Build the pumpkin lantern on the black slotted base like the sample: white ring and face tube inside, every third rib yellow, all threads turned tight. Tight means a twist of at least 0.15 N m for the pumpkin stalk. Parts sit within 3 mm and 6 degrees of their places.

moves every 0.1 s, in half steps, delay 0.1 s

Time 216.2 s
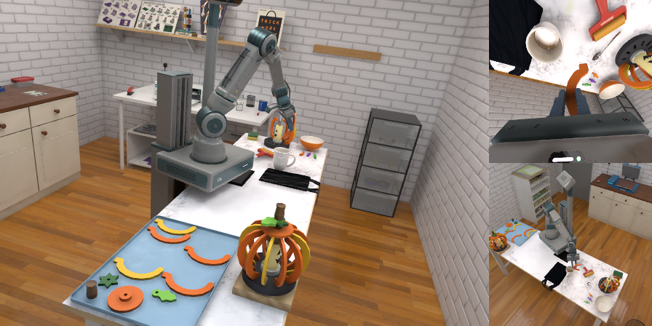C523 R578638699541588524470488595019e522528623

R505530607500494484500
R506534605503496482500
R506538605502496484500
R504540603502496486500
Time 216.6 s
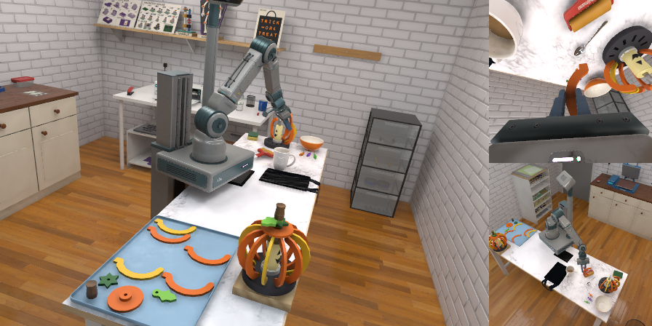C523 R578645723551582527466491593019e525537642

R505542601501496488500
R505544599501496490500
R504546595
R507548587501498496500
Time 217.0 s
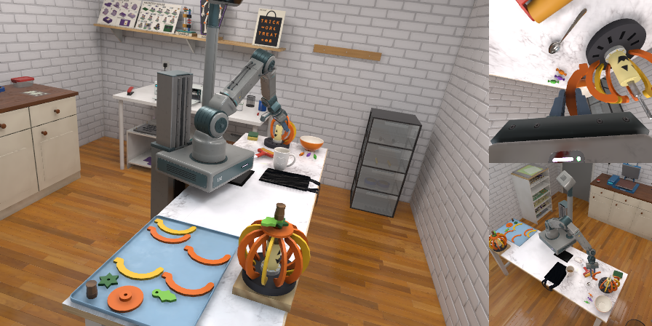C523 R579655745556578528462494592019e527551660

R507544564
R508536540
R508518517500500500500
R503506503
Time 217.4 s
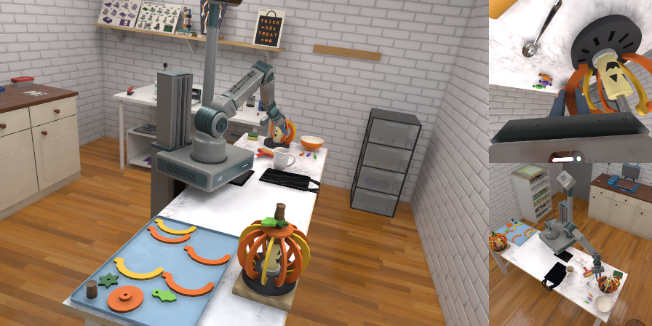C523 R581663757557577529462494592019e529565670

hold
hold
hold
hold
hold
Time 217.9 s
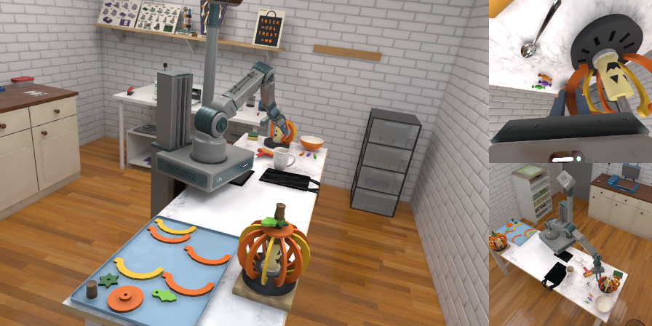C523 R581664757557577529462494592019e529566671

R500502500
R498504499
R499506498
R499508498500498500500
R501508498
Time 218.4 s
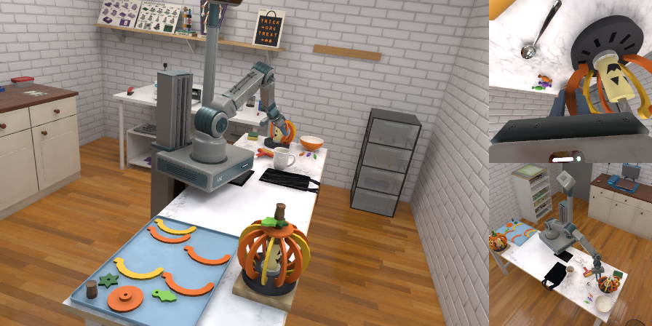C523 R581665757557577529462494592019e529567671

R501508498
R500508500
R500508500
R500508500
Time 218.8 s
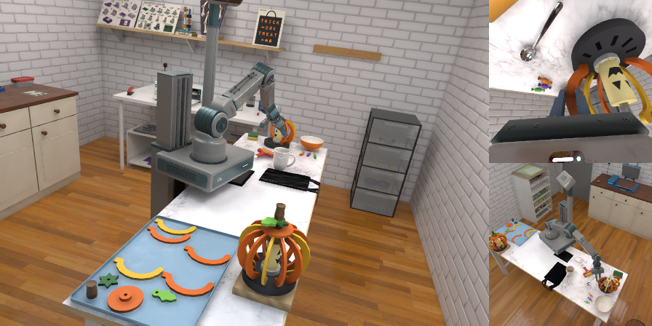C523 R581667757557577529461494592019e530568672

R500510500
R500510500
R501508498
R501508498
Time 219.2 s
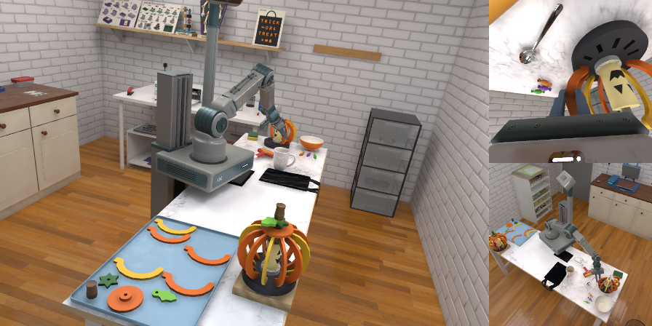C523 R581669757557577529461494592019e530569672

R500510500
R500510500
R500508500
R498508499
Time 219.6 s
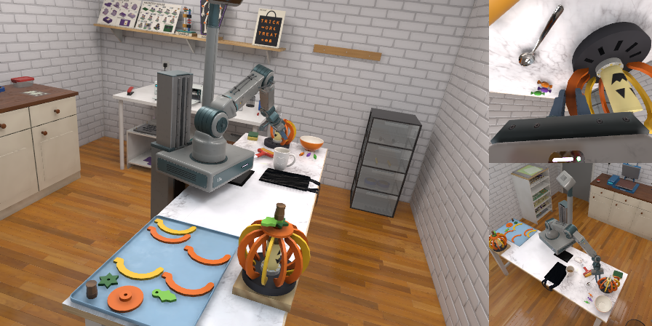C523 R581671757557577529461494592019e530570673

hold
R500500500500500500500
hold
hold
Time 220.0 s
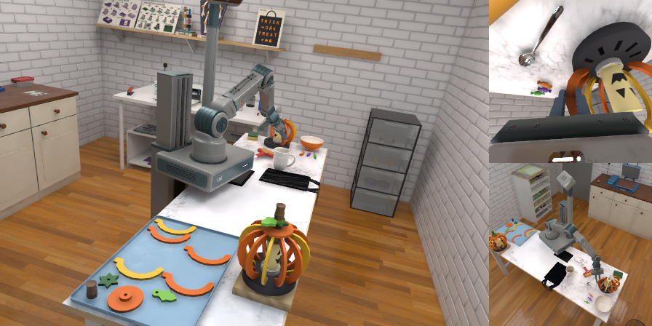C523 R581671757557577530461494592019e529570673

hold
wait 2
R500500500500500500514
hold
hold
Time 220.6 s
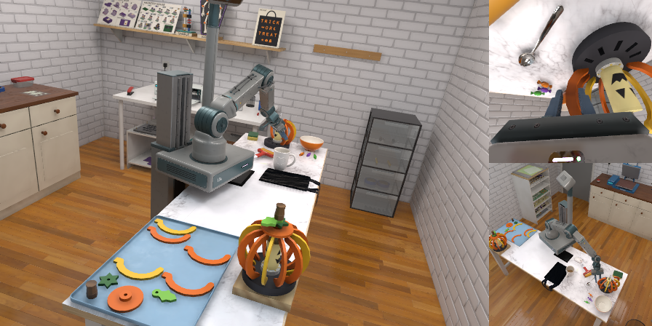C523 R581671757557577530461494592033e530570673

hold
R498500499
R489496489
R475488472
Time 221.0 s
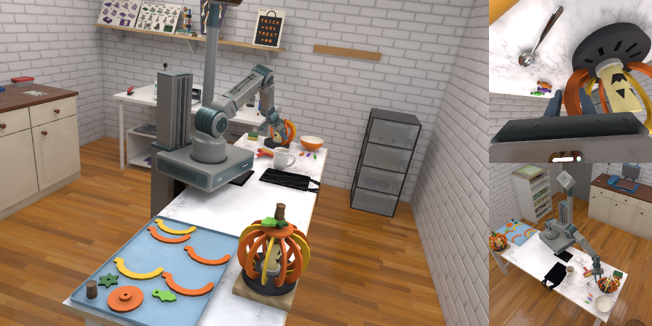C523 R580671757557577530461494592033e529570673

R475476449
R484468425499502502500
R497464408498502506500
R504462397498502508500
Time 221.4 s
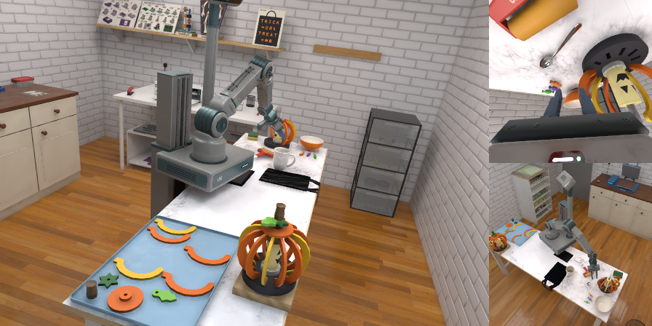C523 R576665744556577529461493592033e526559668

R510462393500502508500
R510464391499504510500
R508466390498506514500
R508470390498506516500
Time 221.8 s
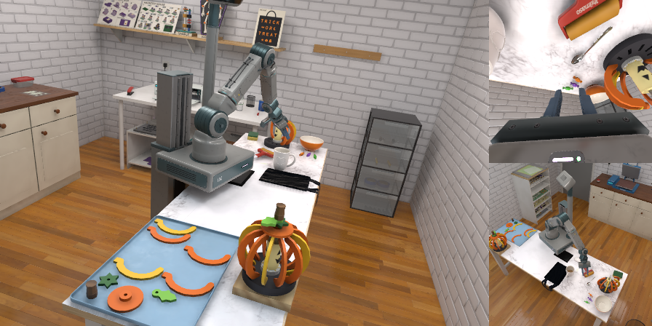C523 R578657721552581528464491593033e526544653

R507474388498504516500
R505478387499504518500
R503482387499506518500
R503486387498506516500
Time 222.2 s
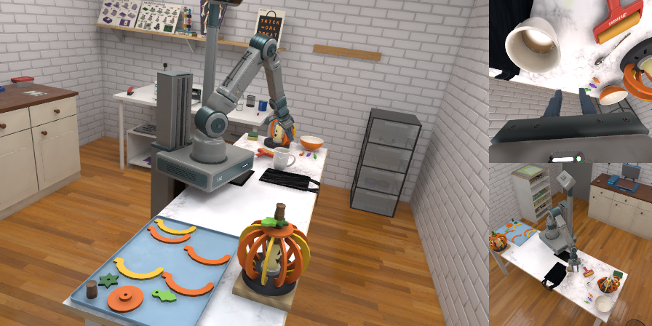C523 R579652697542587525469488594033e525534636

R501490386498506516500
R499492385499506518500
R497494385499506518500
R493498384497504518500
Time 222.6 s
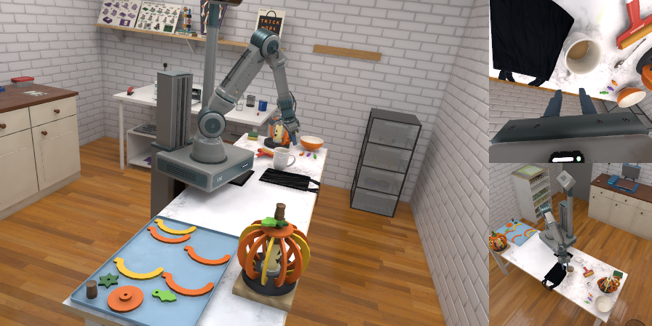C523 R580649673532592523475485596033e525528616

R491500385497504518500e503500393
R489500385499506518500e497504391
R486502382500506516500e488506397
R483504385500506516500
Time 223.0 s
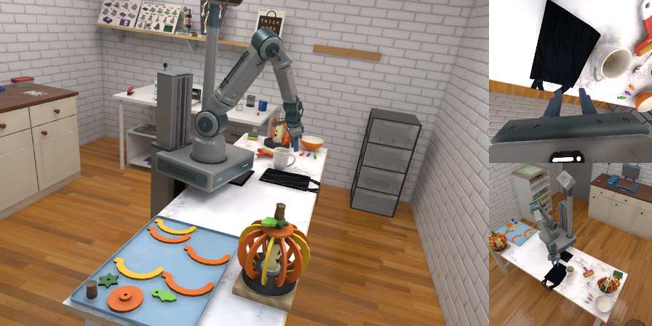C523 R578649648521595521481483597033e525528594

R478504386499506518500
R476506385497506518500
R470506386498504516500
R467506389500504516500
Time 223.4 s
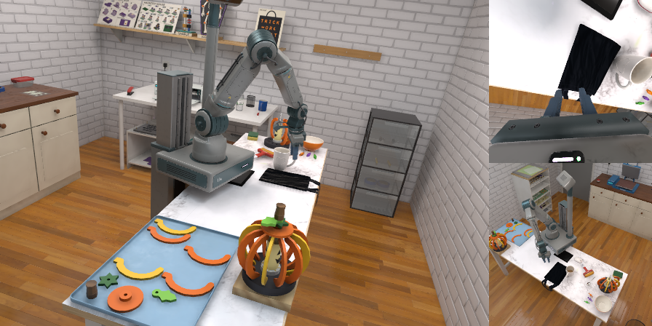C523 R573650623510598519486482597033e520529575

R463508390500506516500e461514431
R460510391497506518500e459514439
R453510393497506518500e456512448
R448510396499506518500
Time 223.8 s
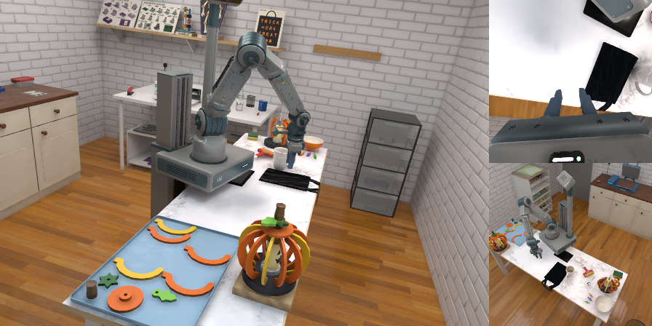C523 R565651600499598518492482598033e511532560

R445510399500506516500
R441512400498506516500
R436512403497506518500e459508470
R435512407497504518500e461512470
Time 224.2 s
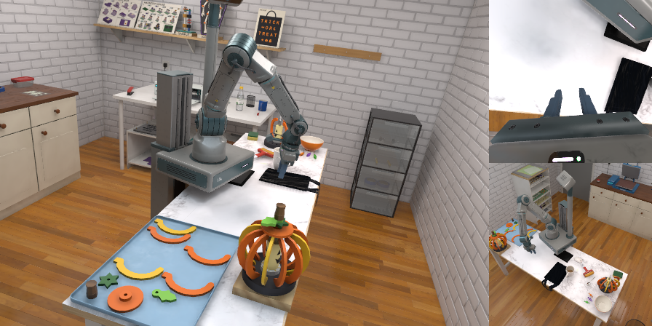C523 R553654578487598518499482598033e501534551

R433514406498504516500
R428514409500506516500
R425512412499506518500
R425512412497506518500e471512479
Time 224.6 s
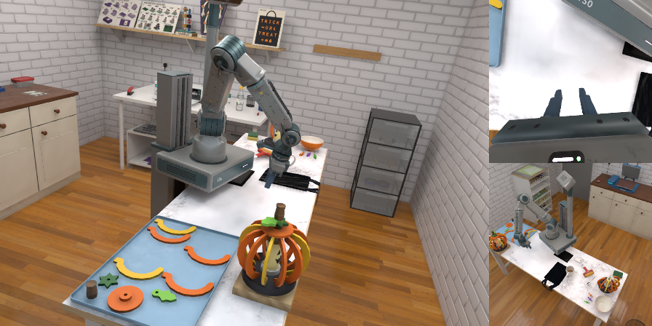C523 R538656558476595518505482598033e492536545

R424514414497504518500e469514477
R422514416498504516500e473516478
R422514416498506516500e475516478
R422514416497506518500e477518479
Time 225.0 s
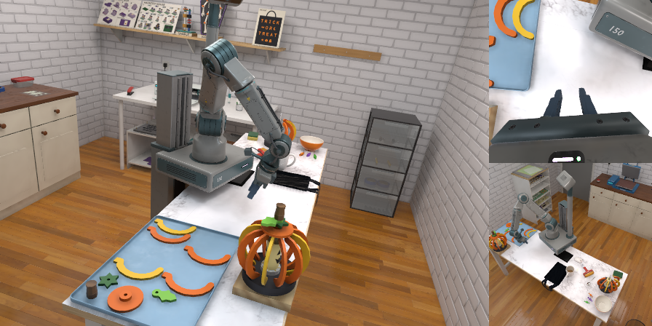C523 R522659539465592518511485598033e485539540

R421514418499504518500e479522478
R419514419500504516500e478524475
R419514419498506516500e480524476
R418514421497506518500e482526474
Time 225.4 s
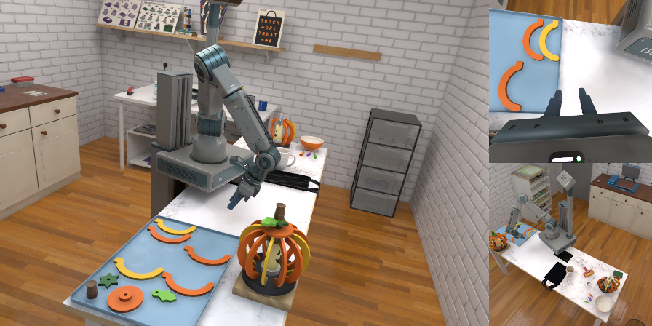C523 R504663521455587520517487598033e480544535

R418514421497504518500e482530474
R418514421497504518500e483532472
R418514421498506516500e485536473
R421514420498506516500e487538471
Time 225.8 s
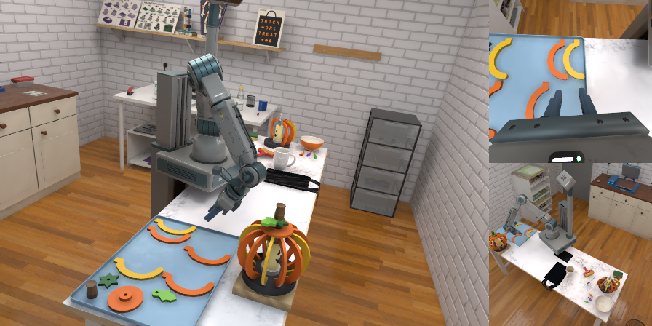C523 R487666503445581520522491597033e475550529

R420514421499504518500e488544470
R418514421499504518500
R419516419498504516500
R421516420498504516500
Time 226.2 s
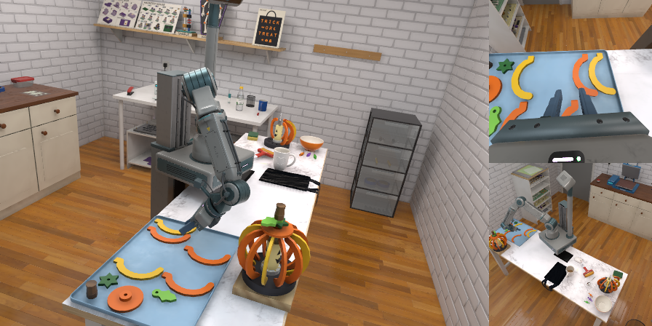C523 R469669486436574523527494596033e472560523

R423518420498504514500e488560470
R423520420498502514500e486566469
R423524420497502512500e487570471
R427526419498502508500e491576473
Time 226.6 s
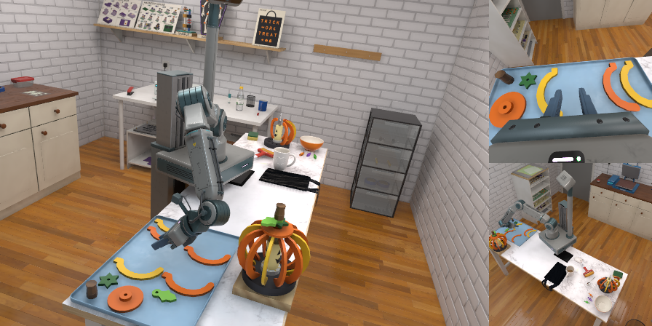C523 R452673469429567524531498595033e470573516

R435530428498500506500e490578476
R446534439
R466536459
R487536480
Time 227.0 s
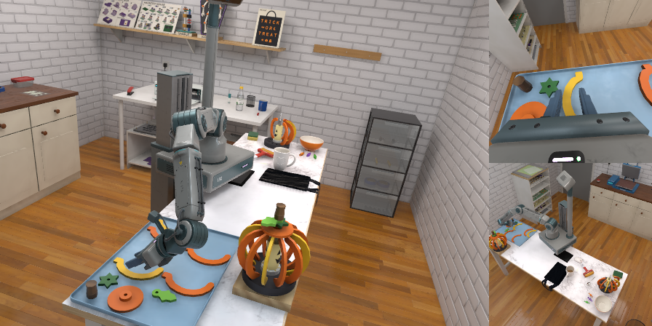C523 R438680454427564525532499595033e467589511

R502528494
hold
R502502499
hold
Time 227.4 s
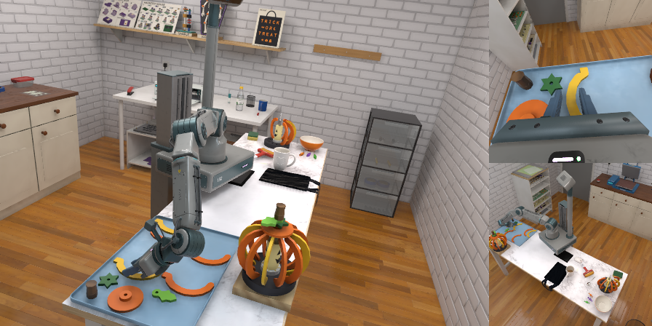C523 R438684453427564524531500595033e468595510

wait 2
R500502500500502500500
R500506500
R499508502500502500500
R499508502500504500500
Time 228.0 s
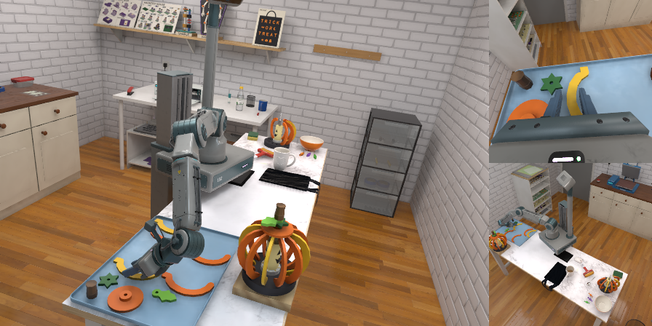C523 R438685453428564525532500595033e468596510

R498508501
R500510500
R500510500
R500510500
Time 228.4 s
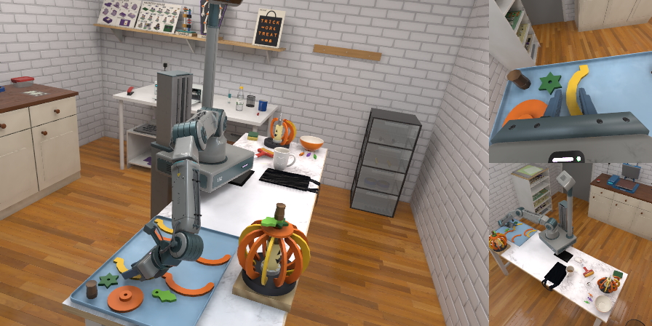C523 R438687453428564526534500594033e468598509

R500510500
R500510500
R500500500
hold
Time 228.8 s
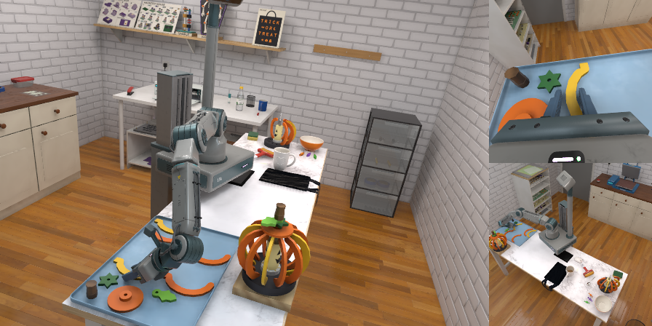C523 R438689453428564526534500594033e468600509

hold
hold
hold
hold
R500500500500500500467
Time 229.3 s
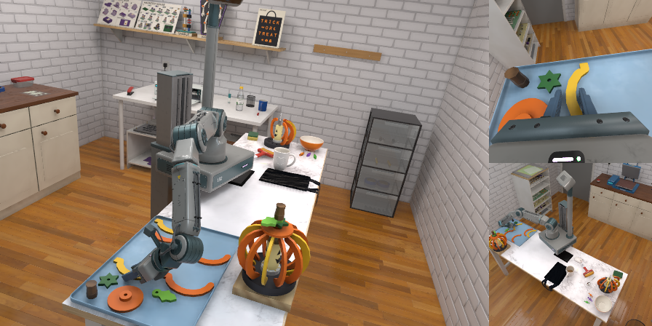C523 R438689453428564526534500594033e468600509

hold
hold
hold
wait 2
R499478502
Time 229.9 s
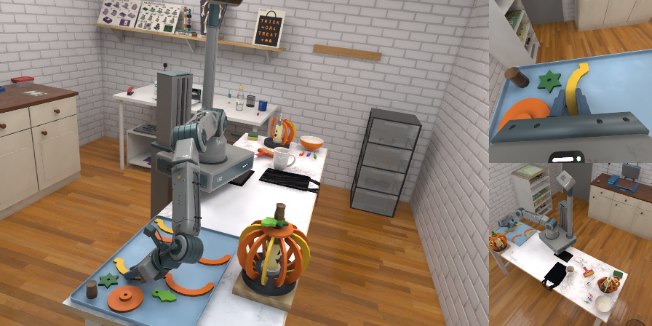C523 R438689453428564526534500594019e468600509

R501454504
R504440522
R510440544
R517442565
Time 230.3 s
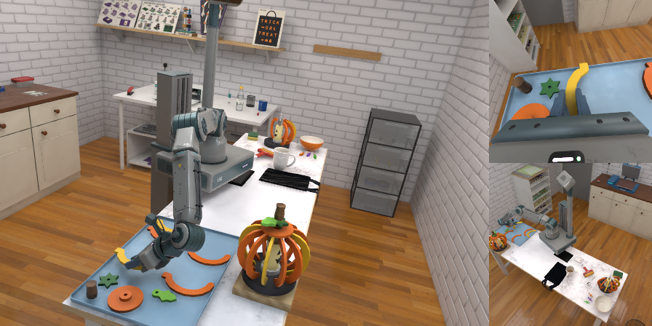C523 R438679456428564525533500594019e468591511

R521444581e488402536
R523448589e489406540
R522450591e496412545
R524452592e502418546
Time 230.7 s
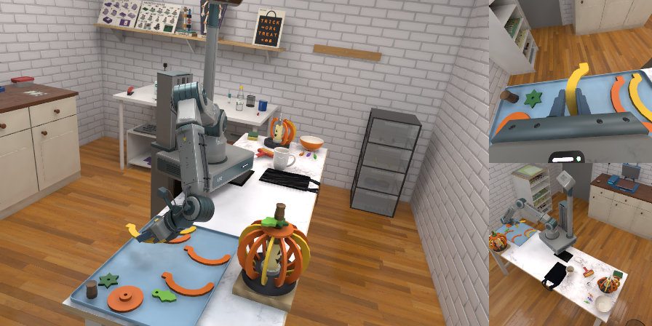C523 R442667474428565525533500594019e466570518

R524452592e503424549
R523454589e505428549
R522458583e505436547
R519466566
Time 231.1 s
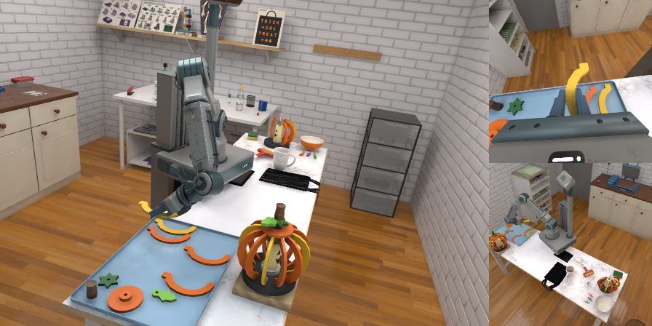C523 R447657493428564525533500594019e466553529

R512476545
R506488523
hold
hold
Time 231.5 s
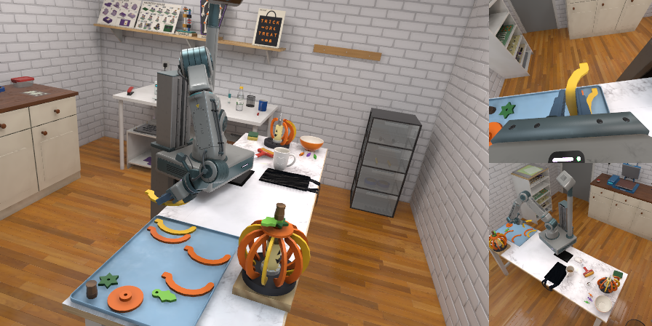C523 R449653502428564526534500594019e467545535

hold
hold
B498500501
B492500505
R499500502 B483500511
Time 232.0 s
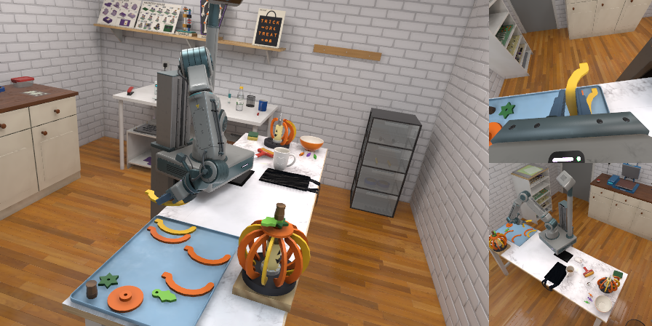C523 R449653501428564526534500594019e467545535

B473500519
B464499525
R500500500 B456499530
B450498532
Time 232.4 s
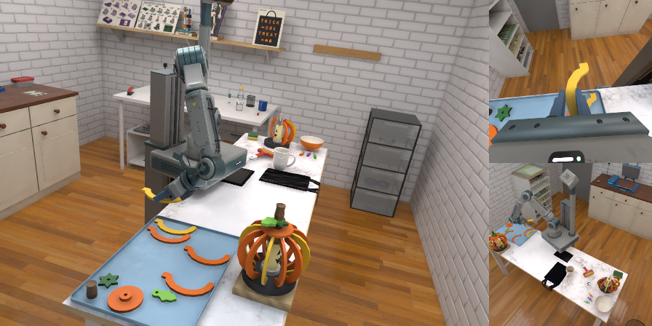C523 R445653506427564522529500596019e462545541

B444498535
B439498539
B434498541
B432497543
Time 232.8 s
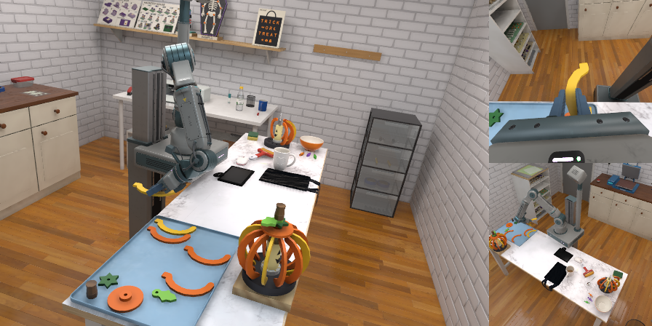C523 R436653516425564514519500598019e449545552

B431497545
B431497544
B431497542
B433497542
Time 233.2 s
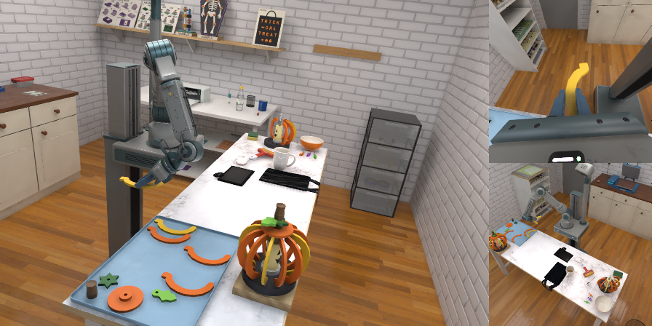C523 R422653527424564504505500600019e430545564

B437497540
B442498536
B448498532
B454498528
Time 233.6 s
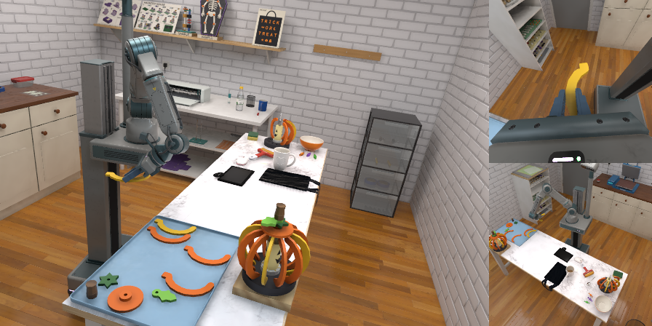C523 R409653536424564495493500600019e412545574

B462499524
B470499517
R500500500 B479499512
B488499508
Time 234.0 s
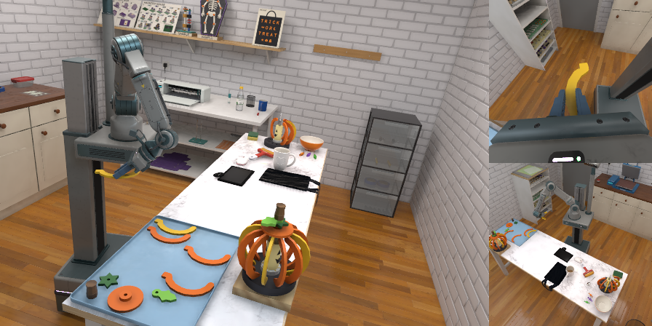C523 R399653540424564489485500599019e400545578

B497500502
B506500501
B516500502
B525500503
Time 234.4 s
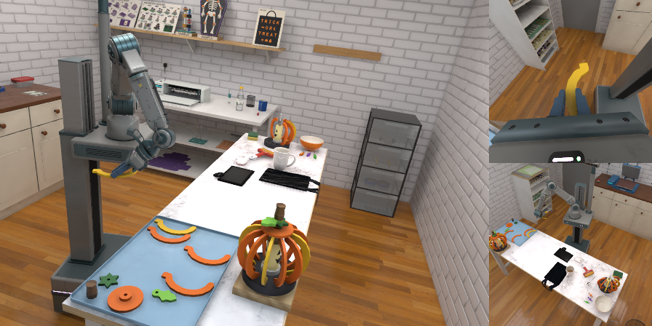C523 R398653541425565488484500599019e398545579

B534500504
B541500505
B548500505
B555500505
